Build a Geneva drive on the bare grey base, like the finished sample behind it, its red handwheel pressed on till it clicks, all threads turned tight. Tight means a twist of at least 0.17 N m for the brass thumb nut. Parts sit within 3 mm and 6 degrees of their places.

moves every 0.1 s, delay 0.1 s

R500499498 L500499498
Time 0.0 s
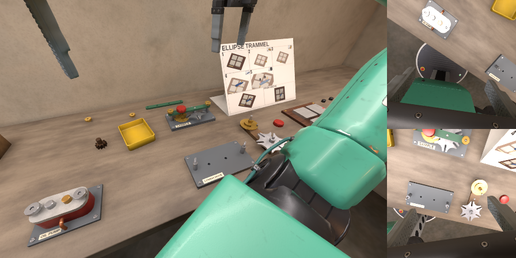C540 R525523358499600500568501573110e604499322 L454518284500600500569499573110e403479207 E453540

R500497498 L500497498
R500491498e499492501 L500491498e500492501
R500483498e500483501 L500484499e500483501
R500476498e499478501 L500477498e500479501
R500472499e498477500 L500473498e501479502
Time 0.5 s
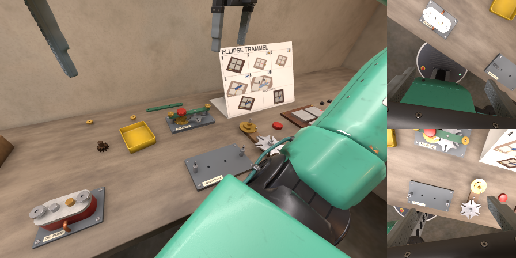C540 R525522358499600500568501573110e604500321 L454517284500600500569500573110e403480207 E453540

R500475499e498478500 L500475499e500480502
R500479499e499480500 L500479499e500480501
R500481499e500481501 L500481498e500481501
R500480498e500481501 L501481498e500481501
R500480498e500481501 L500481498e500481501
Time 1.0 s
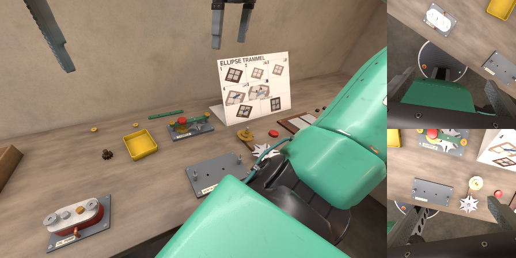C540 R525521358499600500568501573110e604500321 L454516284500600500569500573110e403479207 E453540

R500480498e500481501 L500481498e500481501
R500484498e501482501 L500484498e499481501
R500491498e502488502 L500491498e498487501
hold
hold
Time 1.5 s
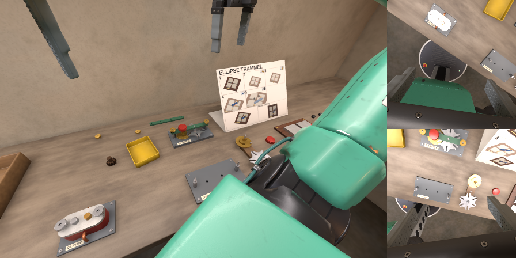C540 R525523358499600500568501573110e604500322 L454518284500600500569499573110e403479207 E453540

L500499499
hold
hold
B499499497
B498498490
B497496480
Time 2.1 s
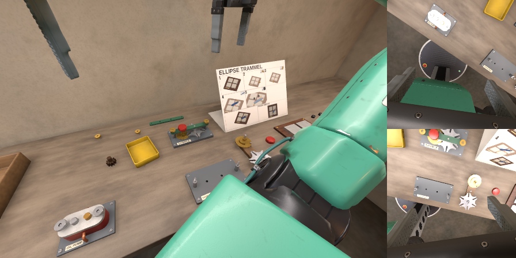C540 R525523358499600500568501573110e605500322 L454518284500600500569499573110e403479207 E453540

R502499499 B495495471
B493493462
B492491453
B491490447
B489489440
